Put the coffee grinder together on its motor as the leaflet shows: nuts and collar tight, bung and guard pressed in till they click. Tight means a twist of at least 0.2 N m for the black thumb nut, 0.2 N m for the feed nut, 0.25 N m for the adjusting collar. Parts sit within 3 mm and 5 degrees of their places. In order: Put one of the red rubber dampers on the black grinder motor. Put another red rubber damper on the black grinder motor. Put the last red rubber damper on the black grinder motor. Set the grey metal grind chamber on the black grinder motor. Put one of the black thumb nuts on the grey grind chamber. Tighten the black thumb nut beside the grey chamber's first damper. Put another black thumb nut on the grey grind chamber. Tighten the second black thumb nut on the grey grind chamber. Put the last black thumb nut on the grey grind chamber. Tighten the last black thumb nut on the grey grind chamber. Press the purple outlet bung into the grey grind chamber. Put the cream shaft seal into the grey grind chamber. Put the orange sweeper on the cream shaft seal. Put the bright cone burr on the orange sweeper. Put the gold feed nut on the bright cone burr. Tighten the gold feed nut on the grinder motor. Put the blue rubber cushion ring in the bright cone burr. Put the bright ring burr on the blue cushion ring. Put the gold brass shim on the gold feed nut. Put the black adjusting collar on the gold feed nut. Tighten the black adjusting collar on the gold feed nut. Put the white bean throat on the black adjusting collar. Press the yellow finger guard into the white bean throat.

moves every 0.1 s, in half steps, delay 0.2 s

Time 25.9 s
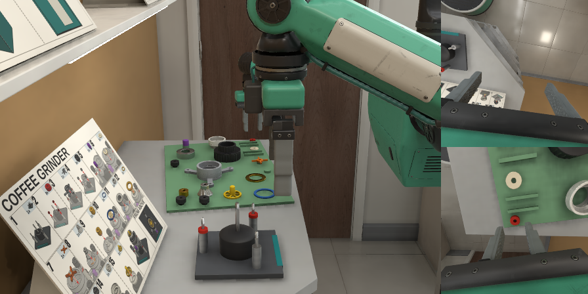C520 R525633658501600499401501487036e605571704 L517566408500600500496500400110e596552383

hold
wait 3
R502500498
hold
hold
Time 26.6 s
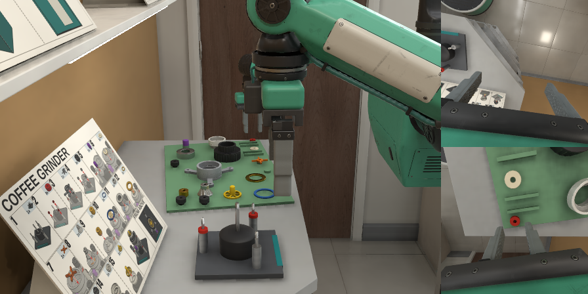C520 R525633658501600500401501487036e605571704 L517566408500600500496500400110e596552383

hold
R500510500
R500520498502500502500
R500528498
R502528500
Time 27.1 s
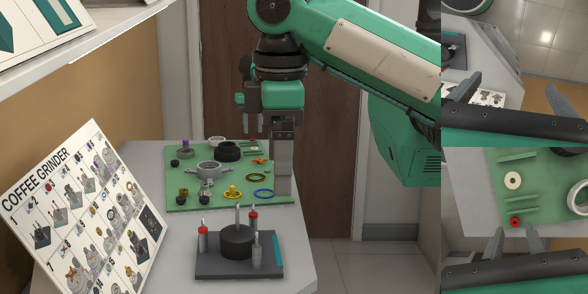C520 R525635658501600500401501487036e604572704 L517566408500600500496500400110e596552383

R502522502
R502516500
hold
R502502500
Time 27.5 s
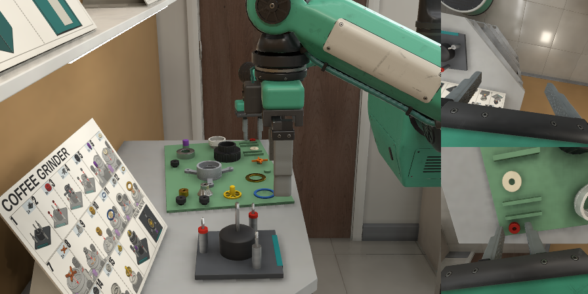C520 R525640658500600501401500487036e604572704 L517566408500600500496500400110e596552383

hold
hold
R502498500500500500478
hold
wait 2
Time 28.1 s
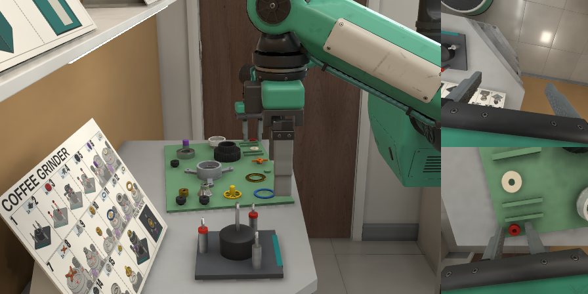C520 R525641658500600501401500487026e604572704 L517566408500600500496500400110e596552383

hold
R502498500500500500494
R502486500
R502464498
R499440480e490484499 Le500498500
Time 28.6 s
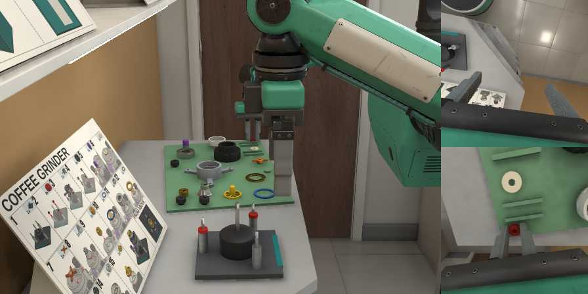C520 R525640658500600501401500487019e604572704 L517566408500600500496500400110e596552383

R498420450
R495424414
R496450386
R493470368498500500500e396482473
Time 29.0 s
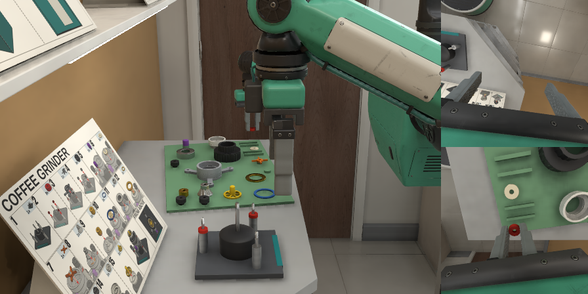C520 R524626648500600501401500487019e598569703 L517565408500600500496500400110e596552383

R494482362e387478464
R495486364e381476453
R495484364
R492484362
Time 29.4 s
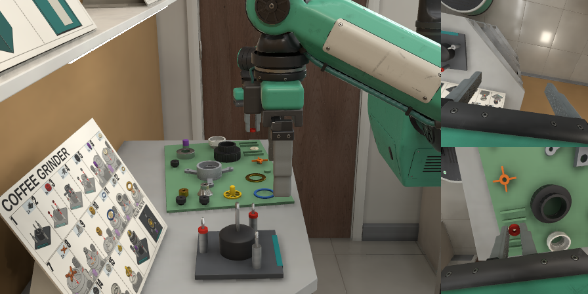C520 R522622620500600501401500487019e575565696 L517566408500600500496500400110e596552383

R494486362
R495486364e383478406
R493484364e390476395
R493484364e399478388
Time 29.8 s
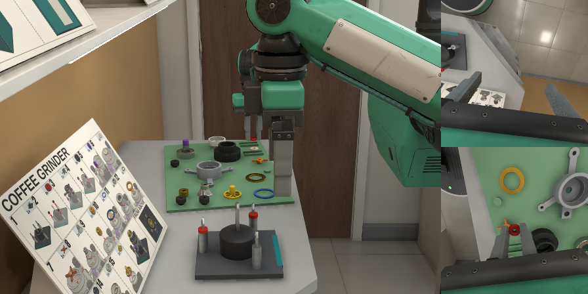C520 R521619592500600501401500487019e550561679 L517566408500600500496500400110e596552383

R495486364498500500500e408486383
R495486366e422484381
R495484364
R493484366498500500500
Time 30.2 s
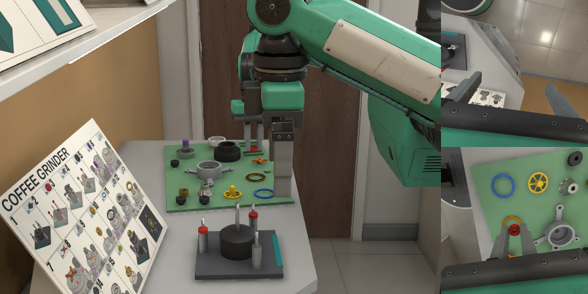C520 R519616563500600501401501487019e530556654 L517566408500600500496500400110e597552383

R493482366
R493484366
R493484364
R493484366
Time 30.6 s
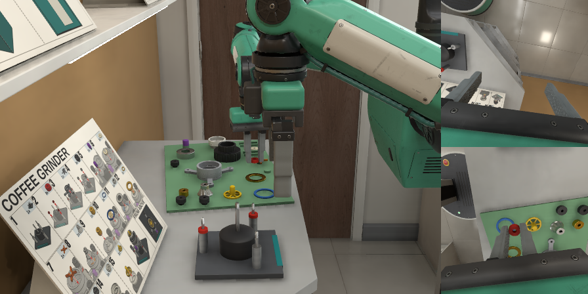C520 R517613534501600501401501488019e520554626 L517566408500600500496500400110e596552383

R493484366
R491484368
R491484366
R491486366
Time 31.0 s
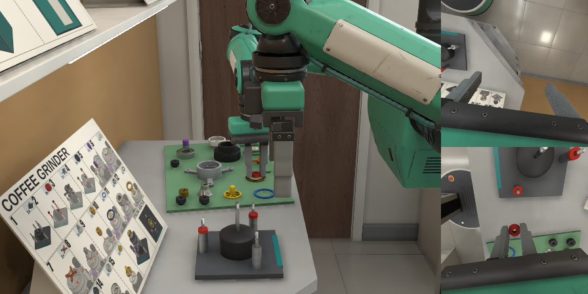C520 R516610506501600501401501488019e518553598 L517566408500600500496500400110e596552383

R491488366
R491498382
R495512412
R497514458
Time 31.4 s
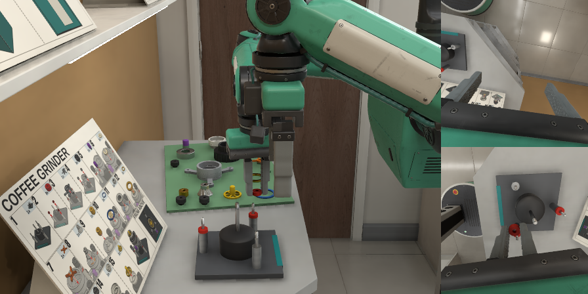C520 R514608478501600501401501487019e524554570 L517566408500600500496500400110e596552383

hold
hold
R499498506
hold
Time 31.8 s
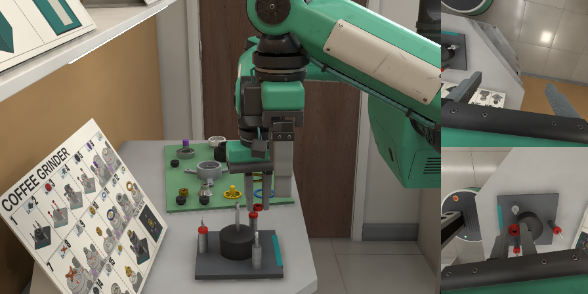C520 R513610473500600500401500488019e526555565 L517566408500600500496500400110e596552383

hold
hold
hold
R503498506
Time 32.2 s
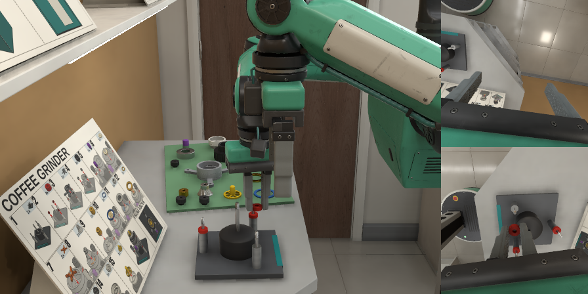C520 R513610472500600500401500487019e526555565 L517566408500600500496500400110e596552383

hold
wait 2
R501498504 B500500501
R497496508500502500500 B500500504
R494496517500504500500 B500500507
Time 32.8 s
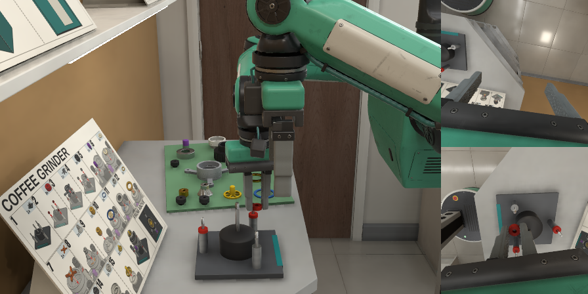C520 R513610473500600500401500487019e526555565 L517566408500600500496500400110e597552383

R493498521500506500500 B500500511
R489498527500506500500 B500500515
R485498532500506500500 B500500518
R483498536500508500500 B500500520
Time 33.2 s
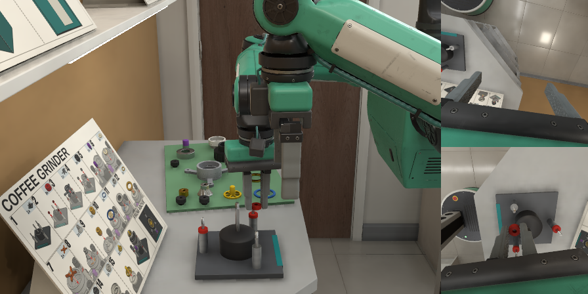C520 R513610473500600500401500488019e523555565 L520566405500600500498500400110e601552382

R483498538500508500500 B500500521
R481498539500510500500 B500500523
R482498539500510500500 B500500523
R483498539500508500500 B500500522
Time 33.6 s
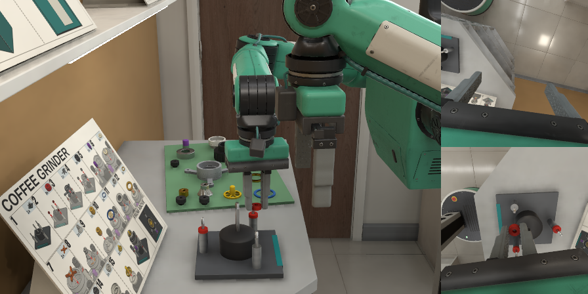C520 R513610473500600500401500488019e519555566 L528566399500600500504500400110e611552380

R485498534500508500500 B500500520
R484498530500506500500 B500500517
R488498526500506500500 B500500515
R492498520 B500500511
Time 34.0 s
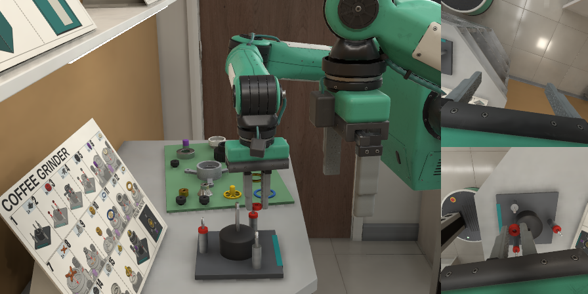C520 R513610473500600500401500488019e515555566 L537566393500600500510500401110e621552379

R496496514 B500500508
R500496508500502500500
R502498504
hold
